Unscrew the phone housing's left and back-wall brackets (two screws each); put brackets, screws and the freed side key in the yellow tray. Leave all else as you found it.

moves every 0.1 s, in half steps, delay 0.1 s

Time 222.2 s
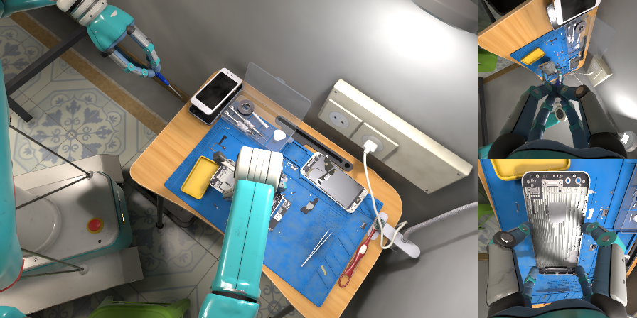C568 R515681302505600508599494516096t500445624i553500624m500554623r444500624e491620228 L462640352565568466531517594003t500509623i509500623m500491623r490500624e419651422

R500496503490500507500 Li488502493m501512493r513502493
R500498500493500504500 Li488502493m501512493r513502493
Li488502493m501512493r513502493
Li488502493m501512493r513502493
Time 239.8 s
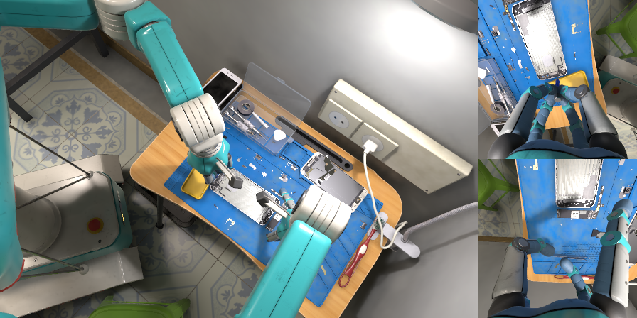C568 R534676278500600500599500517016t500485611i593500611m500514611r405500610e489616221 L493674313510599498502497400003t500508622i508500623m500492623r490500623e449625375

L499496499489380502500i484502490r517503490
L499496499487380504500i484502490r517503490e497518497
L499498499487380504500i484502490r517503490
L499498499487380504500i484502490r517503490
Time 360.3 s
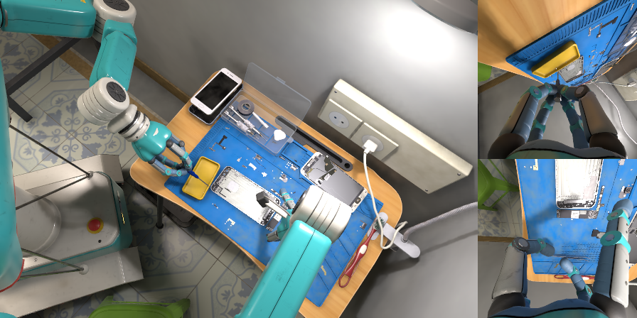C568 R534676278500600500599500517016t500485611i593500611m500514611r405500610e489616221 L476677315563570468531516594004t500509623i508500623m500492623r490500623e430661400

L503494497i487502492m501512493r513502493
L503494497i488502493m501511494r513502493
L501492499i488502493m501511494r513502493
L499484501i487502493m501512494r513502493
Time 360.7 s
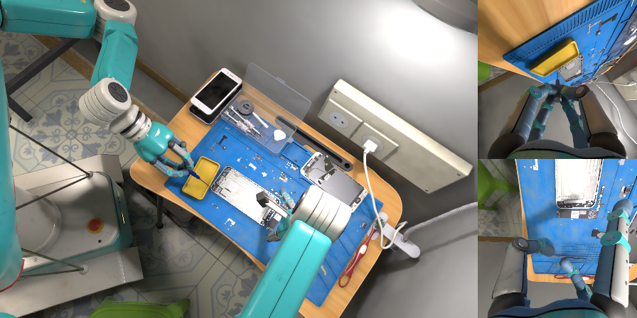C568 R534676278500600500599500517016t500485611i593500611m500514611r405500610e489616221 L477677315563570468531516594004t500509623i508500623m500491623r490500623e431660399

L496478501i487502493m501512494r513502493
L496484501i487502493m501512493r513502493
Li487502493m501512493r513502493
Li487502493m501512493r513502493
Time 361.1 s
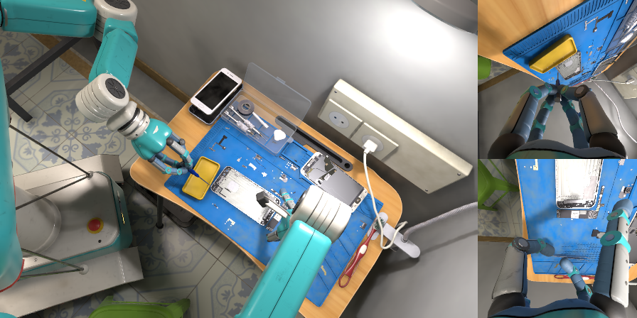C568 R534676278500600500599500517016t500485611i593500611m500514611r405500610e489616221 L477674315563570468531516594004t500509623i508500623m500491623r490500623e432659399

Li487502493m501512493r513502493
Li487502493m501512493r513502493
Li487502493m501512494r513502493
L499494499507506496500i487502493m501512494r513502493
L499488499525528486500i487502492m501512493r513502493e516460512
L499482499543548479500i487502493m501512493r513502493
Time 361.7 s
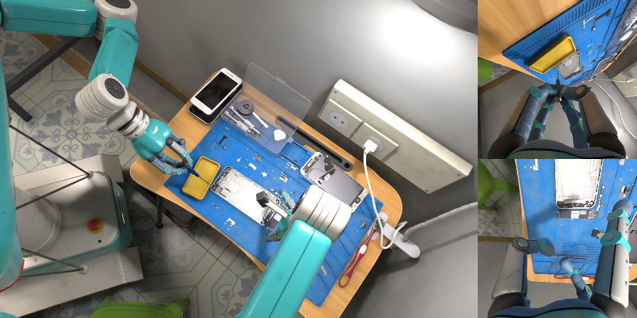C568 R534676278500600500599500517016t500485611i593500611m500514611r405500610e489616221 L477673315564570468535511593004t500509623i508500623m500491623r490500623e432659399

L503480500552556480500i487502493m501512493r513502493
L507484499553558484500i487502493m501512493r513502493
L508490500553558487500i487502493m501512493r513502493
L508494500553560487500i487502493m501512493r513502493e521426500
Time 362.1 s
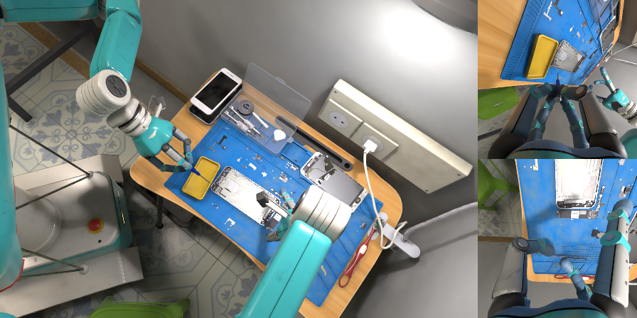C568 R534676278500600500599500517016t500485611i593500611m500514611r405500610e489616221 L478670315560574469568473568004t500509623i508500623m500492623r490500623e438644402

L508496500552560488500i487502493m501512493r513502493
L508496500552562488500i487502492m501512493r513502493
L510496502550564490500i487502492m501512493r513502493
L510494502547564490500i487502492m501512493r513502493e509440492
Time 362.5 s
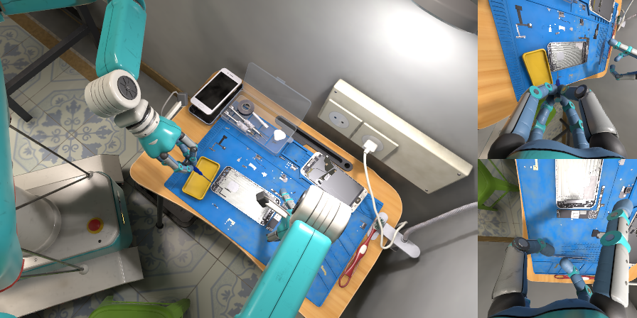C568 R534676278500600500599500517016t500485611i593500611m500514611r405500610e489616221 L480670315554580473584449516004t500509623i508500623m500492623r490500623e442630401

L511494501546564491500i488502493m501512493r513502493
L511494501546566491500i488502493m501512493r513502493
L508496500544568492500i488502493m501512493r513502493
L510494502543568494500i488502493m501512493r513502493
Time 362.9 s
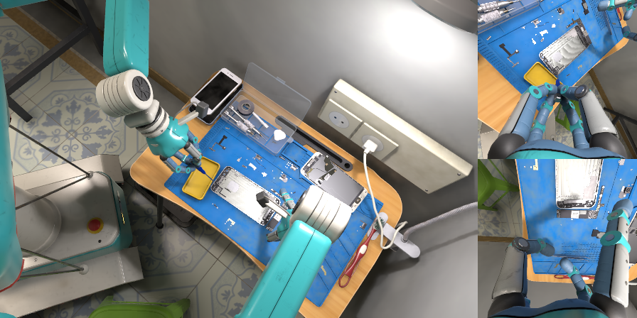C568 R534676278500600500599500517016t500485611i593500611m500514611r405500610e489616221 L482670315547585477575448459004t500509623i508500623m500492623r490500623e444618398

L510494502540570493500i488502493m501512493r513502493
L510494502540572493500i488502493m501512493r513502493e502462485
L511494501538572495500i488502493m501512493r513502493
L513492502537572496500i488502493m501512493r513502493
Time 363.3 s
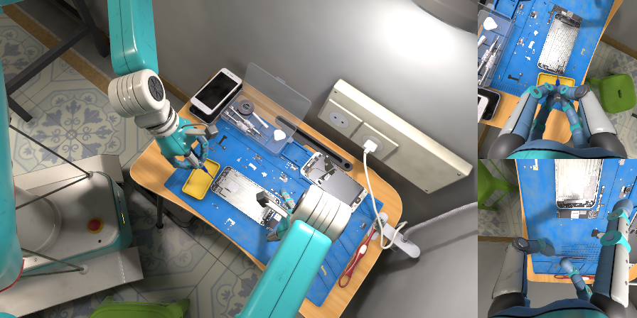C568 R534676278500600500599500517016t500485611i593500611m500514611r405500610e489616221 L484670316540590481539465415004t500509623i508500623m500492623r490500623e444610395

L513496502536572498500i488502493m501512493r513502493
L513494502534574496500i488502493m501512493r513502493
L511494501533576497500i488502493m501512493r513502493
L511494501531576499500i488502493m501512493r513502493
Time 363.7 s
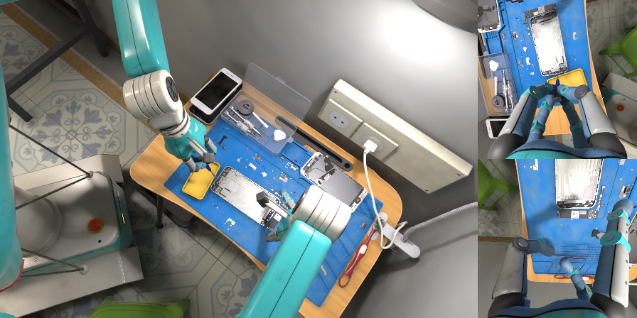C568 R534676278500600500599500517016t500485611i593500611m500514611r405500610e489616221 L487669317532593486488489401004t500509623i508500623m500492623r490500623e445605391

L513494499530576500500i488502493m501512493r513502493
L514492501528576501500i488502493m501512493r513502493
L514492501527578503500i488502493m501512493r513502493
L514494501525578501500i488502493m501512493r513502493
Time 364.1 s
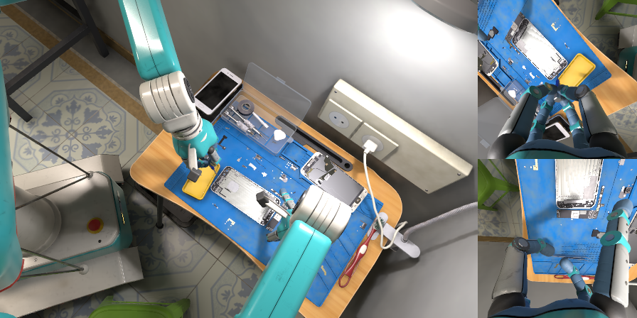C568 R534676278500600500599500517016t500485611i593500611m500514611r405500610e489616221 L490669317525596490437508423004t500509623i508500623m500492623r490500623e446604387

L513494499524578503500i488502493m501512493r513502493
L511494498522578504500i488502493m501512493r513502494
L514492498520580504500i488502493m501512493r513502494
L514496498518580505500i488502493m501512493r513502493
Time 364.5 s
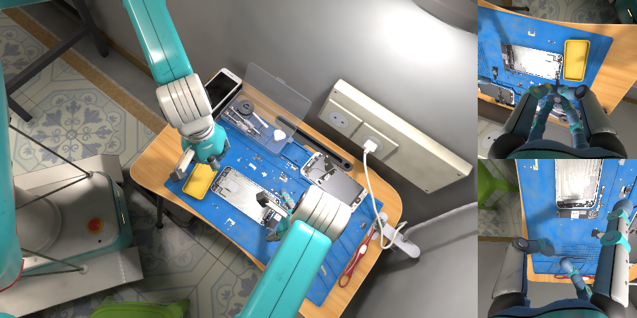C568 R534676278500600500599500517016t500485611i593500611m500514611r405500610e489616221 L493668317517598495405515472004t500509623i508500623m500492623r490500624e447605382

L513504499517580506500i488502493m501512493r513502493e504506475
L511512498514580504500i488502493m501512493r513502493
L507516496511580501500i488502493m501512493r513502493
L503516497510570499500i488502493m501512493r513502493
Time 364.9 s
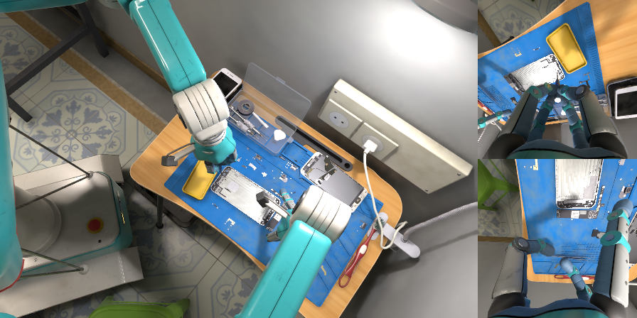C568 R534676278500600500599500517016t500485611i593500611m500514611r405500610e489616221 L496670317512599497406512531004t500509623i509500623m500492623r490500624e448607377

L501510499504540499500i488502493m501512493r513502493
L500504500501514499500i488502493m501512493r513502493
Li488502493m501512493r513502493
Li488502493m501512493r513502493
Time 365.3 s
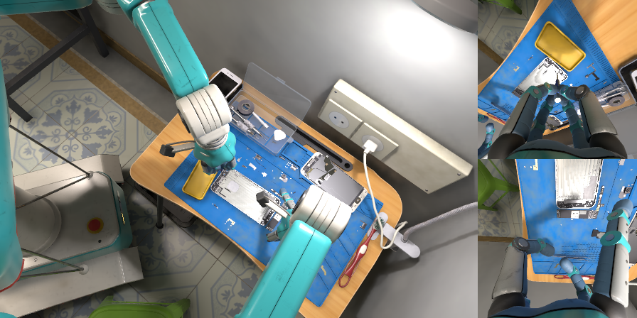C568 R534676278500600500599500517016t500485611i593500611m500514611r405500610e489616221 L496672316511599498417511554004t500509623i509500623m500492623r490500624e448609376

Li488502493m501512493r513502493
Li488502493m501512493r513502493
Li488502493m501512493r513502493
Lt500492496i488502493m501512493r513502493
L500500500i488502493m501512493r513502493
L500504500i488502493m501512493r513502493
L500506500i488502494m501512494r513502493
L500506500i488502494m501512494r513502493
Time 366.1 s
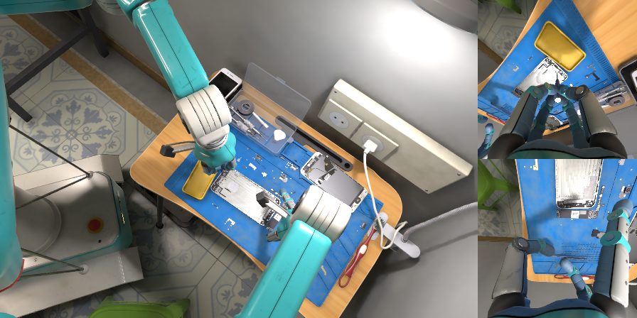C568 R534676278500600500599500517016t500485611i593500611m500514611r405500610e489616221 L496673316511599498417511554004t500509623i509500623m500492623r490500624e449609376

L500504500i488502494r513502493
Li487502493m501513493r513502493
Lt500491495i486503491m501514491r515503491
Lt500490494i484503490m501516490r517503490
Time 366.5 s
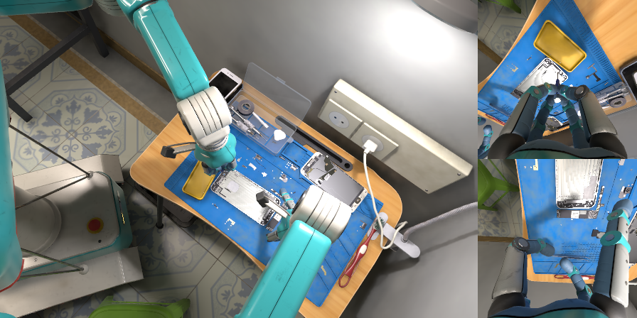C568 R534676278500600500599500517016t500485611i593500611m500514611r405500610e489616221 L496674317512599498417511554004t500509623i509500623m500491623r490500624e449610376

Lt500489494i483503490m501517489r518503489
L497500500i484503490m501517490r518503490
Li484503490m501517490r518503490
Li484503490m501517490r517503489
L499496501i484503490m501517490r517503489
L497492500i484503490m501517489r517503489
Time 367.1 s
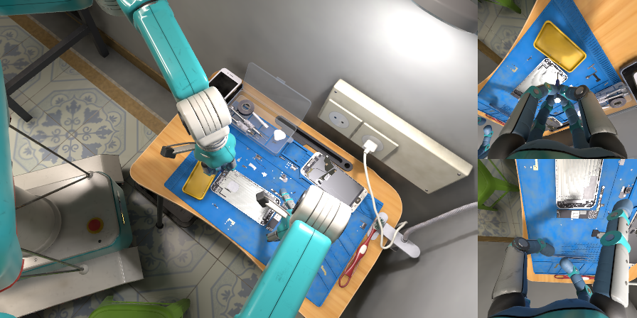C568 R534676278500600500599500517016t500485611i593500611m500514611r405500610e489616221 L496674317512599498417511554003t500508623i508500623m500492623r491500623e449610376

Lt500490494i484503491m501516490r516503490
Lt500492495i488502493m501512493r512502493
L500496500i488502493m501512493r513503493
Li488502493m501512493r513503493
